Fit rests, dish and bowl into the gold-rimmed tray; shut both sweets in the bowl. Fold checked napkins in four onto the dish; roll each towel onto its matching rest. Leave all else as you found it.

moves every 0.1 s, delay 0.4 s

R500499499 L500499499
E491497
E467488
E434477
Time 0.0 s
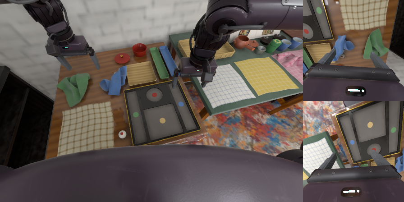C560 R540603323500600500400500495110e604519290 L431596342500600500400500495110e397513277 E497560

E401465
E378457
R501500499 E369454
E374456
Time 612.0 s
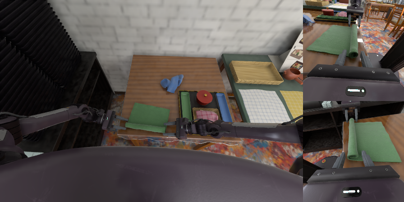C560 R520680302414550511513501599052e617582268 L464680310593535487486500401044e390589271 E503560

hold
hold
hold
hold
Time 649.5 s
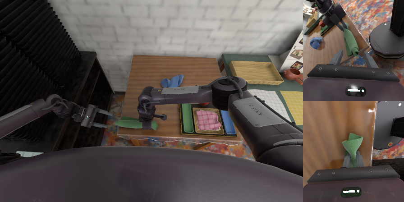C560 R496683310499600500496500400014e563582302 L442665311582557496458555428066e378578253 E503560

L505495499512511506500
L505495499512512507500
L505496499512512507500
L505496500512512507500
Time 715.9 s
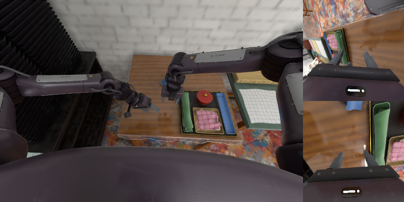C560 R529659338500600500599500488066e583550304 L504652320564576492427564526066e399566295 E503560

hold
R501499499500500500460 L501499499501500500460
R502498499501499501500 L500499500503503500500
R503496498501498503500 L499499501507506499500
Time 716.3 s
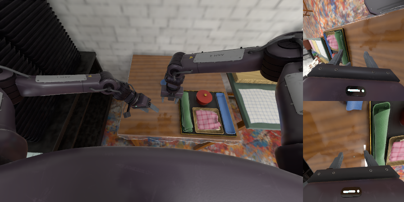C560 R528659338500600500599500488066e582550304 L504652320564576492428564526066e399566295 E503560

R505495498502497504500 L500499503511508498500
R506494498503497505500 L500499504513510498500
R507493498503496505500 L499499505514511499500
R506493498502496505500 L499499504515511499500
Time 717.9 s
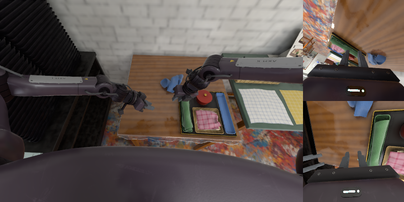C560 R537649336472595514596527511026e610546288 L503651327567574508459527587026e396562294 E503560

R503496498504496504500 L500501505514510501500
R502498499503498502500 L501500506515510501500
R502498499503498501500e503504495 L500501505515510502500
R502498498502498501500 L501500505515510502500
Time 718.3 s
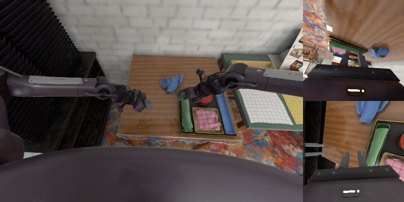C560 R543645335456587523588537529026e621547274 L503651329568572513471510595026e396562294 E503560

R502498498502499502500 L501500505515510502500
R502497499503499502500 L501501504515510502500e504498504
R502497499503498501500 L501500505515510502500
R502497499502498501500 L501500506515510503500
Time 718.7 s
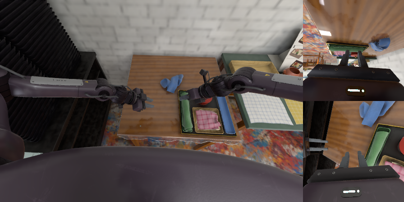C560 R544644335451584525585539535026e624548269 L503652331568571518486488598026e396562294 E503560

R501498499502498502500 L501500505515510503500
R501498499503498502500 L501500505515510503500
R502498498503499501500 L501500505516509503500
R502498498502499501500 L501500505516509503500e501508499
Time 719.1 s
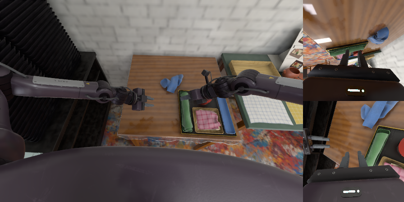C560 R545643334449582527583539539026e625549266 L504652334569568523502465594026e397561296 E503560

R501497498502498502500 L501501505515509504500e501508499
R501497499503498502500 L500501506515509504500
R502498499503498501500 L501500505515509504500
R502498498502499501500 L501500504514508504500
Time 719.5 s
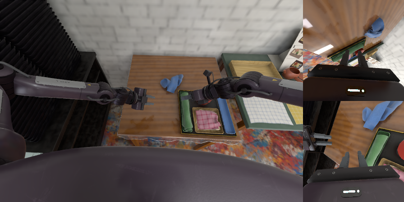C560 R546642334446579529581540542026e627550264 L504653337570565529518445582026e398562296 E503560

L500500503509505502500
hold
hold
hold
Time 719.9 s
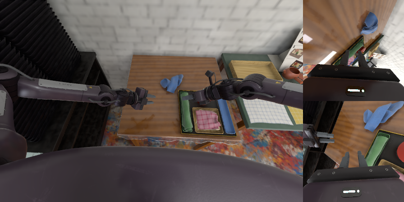C560 R547641334444577530579540546026e628550262 L505653340570563534532430563026e399564296 E503560

hold
hold
L498499499
hold
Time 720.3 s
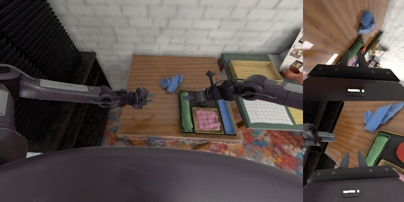C560 R547641334443576531579540547026e628550261 L505654340571561535536426556026e399564297 E503560

R499500499
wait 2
R504496498506496503500 L500500501505503502500
R508492497512493506500 L501500503510506503500e500508498
R510491496514493507500e507510475 L502500503512506504500
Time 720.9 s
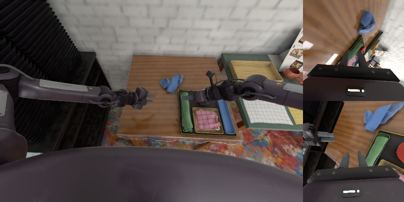C560 R547641334443576531579540547026e628550261 L505654340571561535536426556026e399564296 E503560

R510492497515493506500e505511477 L501501503512506504500
R509494497516493506500e504506482 L502501504512506504500
R508494499516494505500 L501503504512506505500
R506495499513495504500 L501504504513506505500e504508501
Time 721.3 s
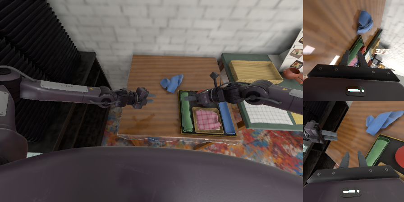C560 R549639333437569535573539556026e630551256 L505654342571560537541422547026e399565296 E503560

R504497498510497503500 L502503505515507505500e503512499
R502498498507498502500 L502504504515507506500e505510501
R501498499506498501500 L502504505515506507500
R501498499505498501500 L503505505515507508500
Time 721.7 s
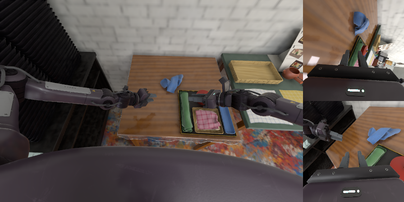C560 R553637333428555542564529571026e632554247 L506655344570558542551419528026e401566297 E503560

R501498499505499501500 L503505505515507508500e505510500
R502498499505499501500 L502504505516506507500e504513498
R501498498505499501500 L502504504515506507500
R501498498505499501500 L503503505515507508500
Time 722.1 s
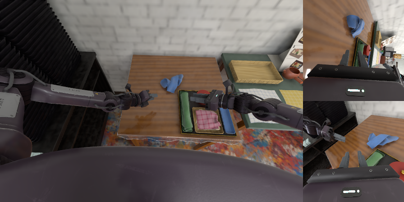C560 R555636333425548545560523576026e632555245 L507657346569555547561421503026e403570298 E503560

R502499499505499501500 L502504505515506508500e506511499
R502498500506499501500 L503505504515506508500e506513498
R501498499506498501500 L502505505515506509500
R501498498505498501500 L502503505515506509500
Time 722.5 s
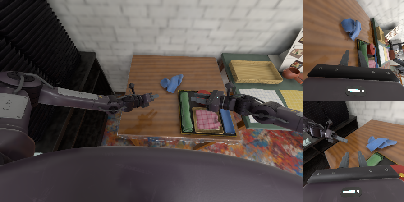C560 R556635332423543547559518579026e632555244 L509659349568551553569431479026e405574298 E503560

R501498499505499502500 L502504505515505509500e507512499
R501498499505500501500 L502505505515505509500e507514498
R501498498505499501500 L502504504515505509500
R501498499506499501500 L503503505515505509500
